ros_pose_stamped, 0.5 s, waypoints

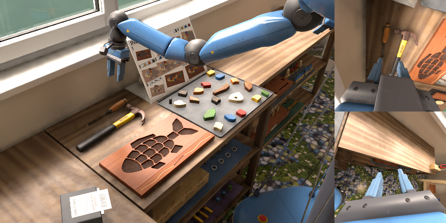R 518 -213 294, 67 0 -74, 65 -49 58, 42. L 448 740 201, -4 14 -99, -80 -60 -5, 42. Base. Camera -729 833 876, 78 -21 -59, -25 -97 1
right_pose: {position: {x: 0.5178, y: -0.2131, z: 0.2944}, orientation: {x: 0.807, y: 0.470, z: 0.308, w: 0.182}}
right_gripper: {position: 0.0417}
left_pose: {position: {x: 0.4484, y: 0.7396, z: 0.2010}, orientation: {x: -0.893, y: 0.444, z: 0.049, w: 0.052}}
left_gripper: {position: 0.0422}
base: {forward: 0.0000, left: 0.0000, turn_left: 0.000}

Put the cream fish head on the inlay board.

right_pose: {position: {x: 0.5197, y: -0.2153, z: 0.2930}, orientation: {x: 0.808, y: 0.469, z: 0.308, w: 0.180}}
left_pose: {position: {x: 0.4501, y: 0.7378, z: 0.2021}, orientation: {x: -0.893, y: 0.444, z: 0.050, w: 0.053}}
base: {forward: 0.0571, left: -0.0577, turn_left: 0.245}
